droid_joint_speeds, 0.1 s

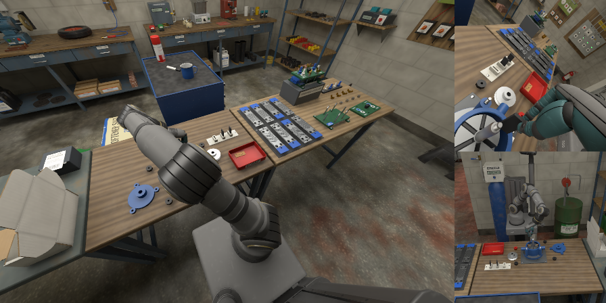R joints -58 31 -40 82 -15 87 116, 465 111 184, 3 1 -100, -6 -100 -1, 0, tips 13 31 105, 14 44 106, 6 37 56. Torso joints 513. Base. Camera 7 126 659, 56 -28 -78, -45 -89 0

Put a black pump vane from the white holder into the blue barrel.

[-0.05, 0.04, 0.03, 0.05, 0.03, -0.05, 0.10, 1.00, 0.010, 0.008, 0.001, -0.001, 0.013, 0.007, 0.000, 0.000, 0.000, 0.000, 0.000, 0.000, 0.00]
